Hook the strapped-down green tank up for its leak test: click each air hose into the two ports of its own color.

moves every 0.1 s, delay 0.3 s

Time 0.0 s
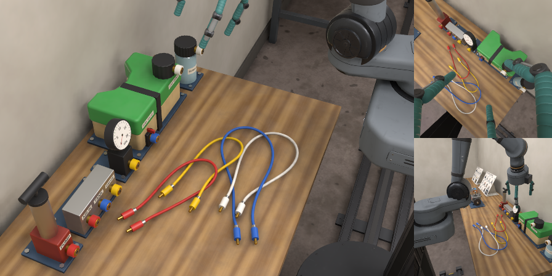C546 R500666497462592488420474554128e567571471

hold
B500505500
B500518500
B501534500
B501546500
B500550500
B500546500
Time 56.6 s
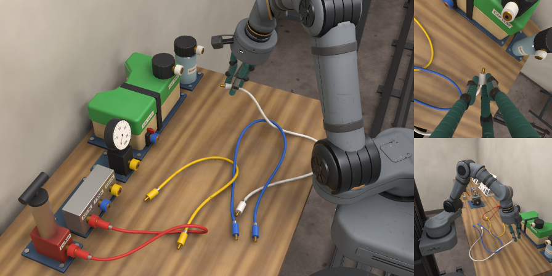C546 R522718518482596520427473563021e554622453

R487497538503516490500
R480498532504515490500
R479498521504511493500
R481499512503506496500
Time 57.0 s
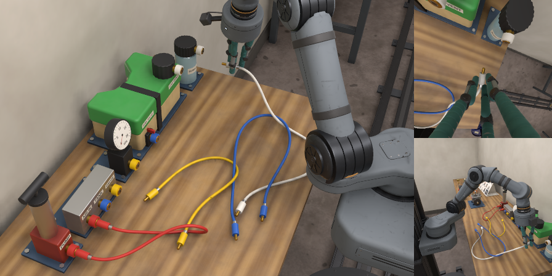C546 R521716537501597523443482580021e544630467

R489500505
R496500501
R500499500500500501500
hold
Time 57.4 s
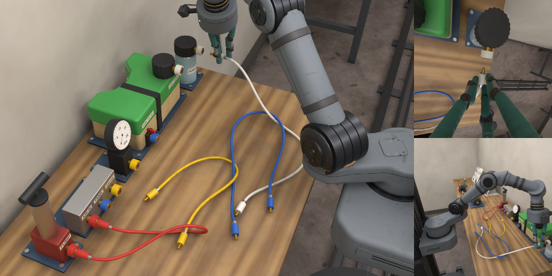C546 R513716543512596526451483585021e536636474

hold
hold
R496499502
R492499504499500500500
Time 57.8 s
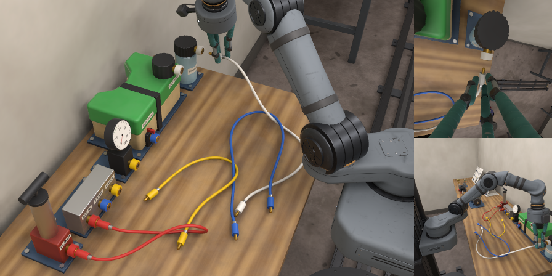C546 R513716543511596526451482585021e536636474

R491500504
R492500504
R493499503
R494499503
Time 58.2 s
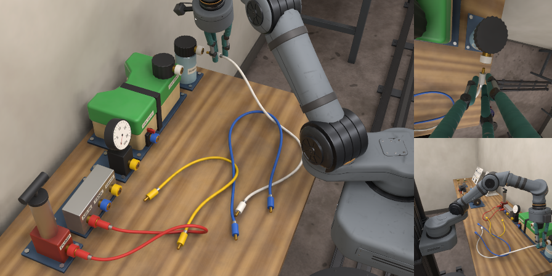C546 R511715544511596525451483586021e534637476

R492500503
R488500503501499501500
R486499502501499502500
R484499502
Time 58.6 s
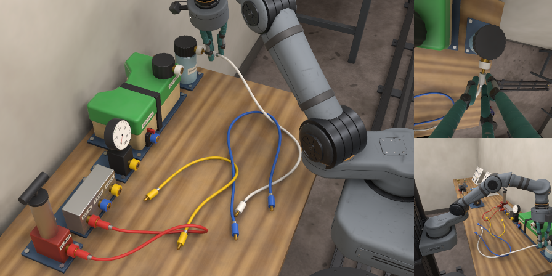C546 R508715546512596525451484586021e532639479

R480499503502498503500
R477499503502497503500
R478499502
R481499502
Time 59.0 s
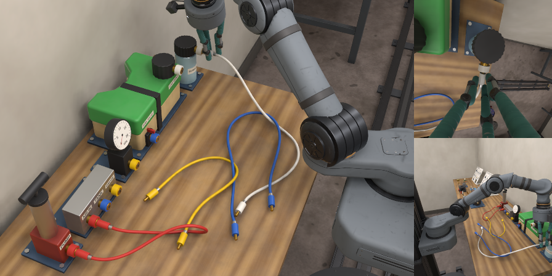C546 R506715546512596525452484586021e531641480

R488499501502498503500
R495499501501499502500
R500499500
R503499500500500501500
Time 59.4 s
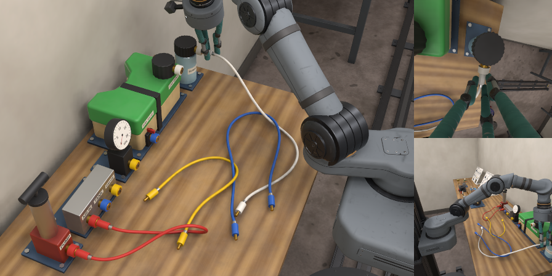C546 R506715547512596525451484586021e531641480

hold
R503499499
hold
hold
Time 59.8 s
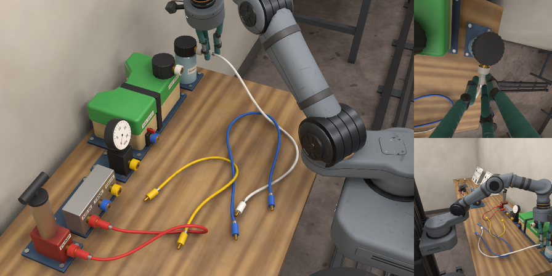C546 R506715547511596525451483586021e532640479

R503499499500501500515
hold
hold
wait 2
R500500500
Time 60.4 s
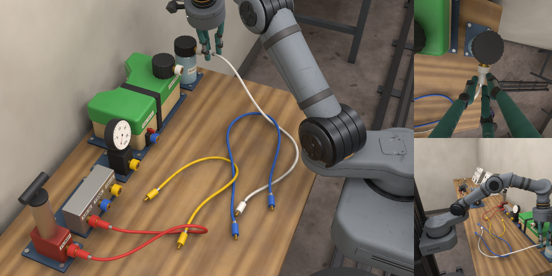C546 R507715546511596525452483586032e532639479

R501494499499499500500
R502484497498497502500
R501479490497494506500
R499480479495490509500
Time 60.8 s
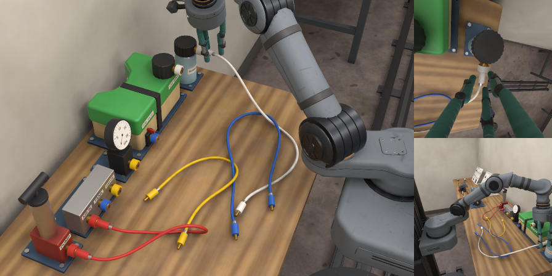C546 R507715546511596525452483586036e532639479

R496486470494487511500
R494492466494486512500
R493496464495486512500
R492498463496486511500
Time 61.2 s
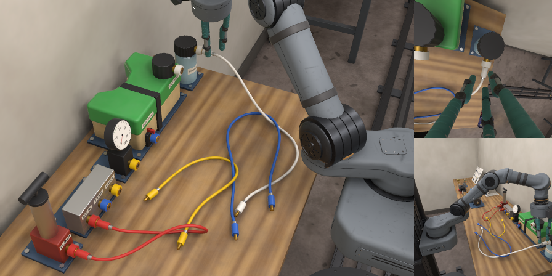C546 R507707540499598520443482581036e539631473

R491501461497485511500
R490503458499484510500
R489505455500484508500e510494468
R487508453502483505500
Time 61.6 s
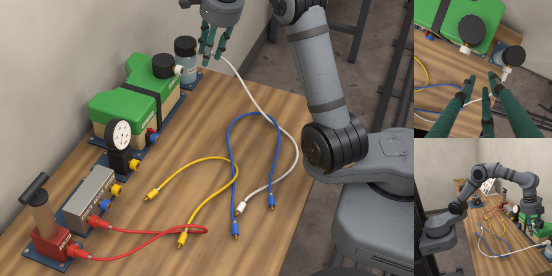C546 R503705524478597512431476568036e547624462

R485512452504482503500
R484514453505482501500
R483516453506483499500
R483517453506483498500
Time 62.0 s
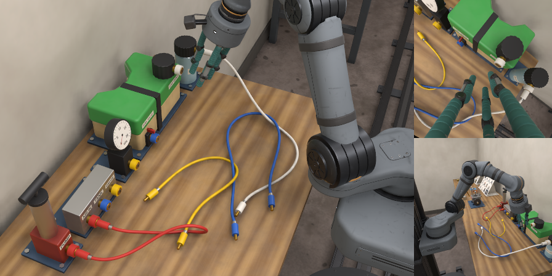C546 R498708504465593506419466548036e550621448

R482518454506482498500
R482519455507482499500
R482519454507482499500
R483518453507483499500
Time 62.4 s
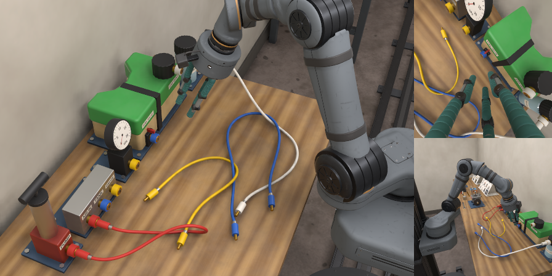C546 R491715484464593506409464522036e549620436

R483518455506483499500
R483517457506483499500
R486514464505486499500
R490510473504490500500
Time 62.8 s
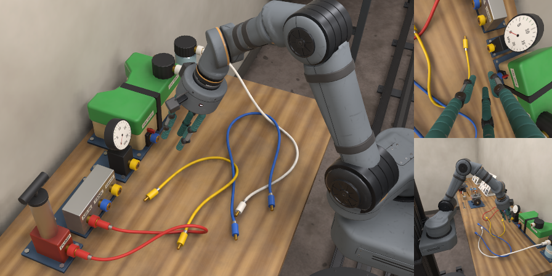C546 R483724464464593506407465493036e546621427

R494506484502494500500
hold
R499500500
hold
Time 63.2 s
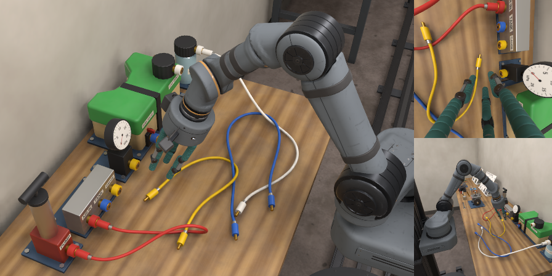C546 R477729449464593506410467473036e543623421

hold
hold
R495505498499500494500
R490510496498500487500
